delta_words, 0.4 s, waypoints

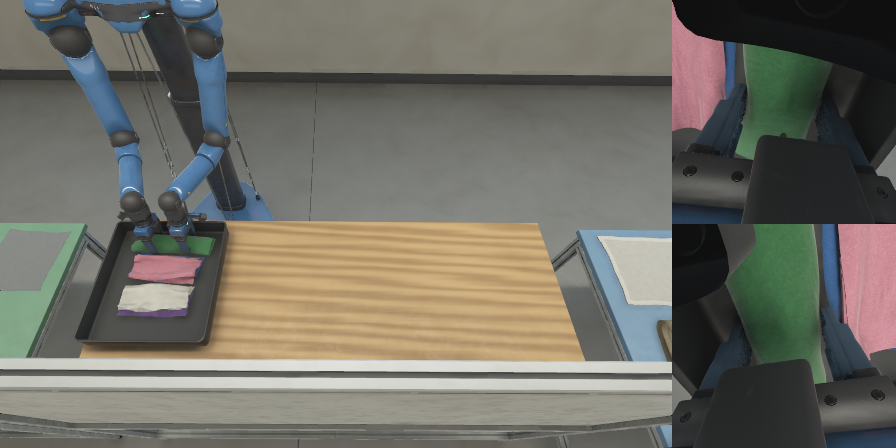R -690 1249 711, 0 99 -14, -4 -13 -99, 67. L -565 1249 712, 0 99 -15, 4 15 99, 68. Base. Camera 1278, 1 84 54, 100 -1 0

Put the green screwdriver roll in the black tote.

R up 26 near 1 open 6 L up 26 near 2 open 6 B500500500
